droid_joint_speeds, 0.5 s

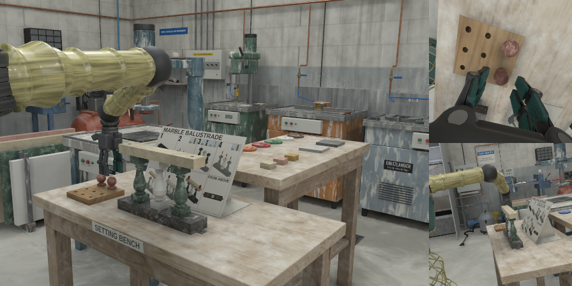R joints 95 -2 64 70 -75 -68 -16, 783 233 866, -1 0 -100, 100 -10 -1, 54. Torso joints 692. Base. Camera -280 -959 1271, 82 54 -19, 55 -83 1

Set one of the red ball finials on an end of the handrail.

[-0.11, -0.03, -0.05, -0.08, -0.05, 0.07, -0.02, 0.52, 0.000, 0.000, 0.000, 0.000]
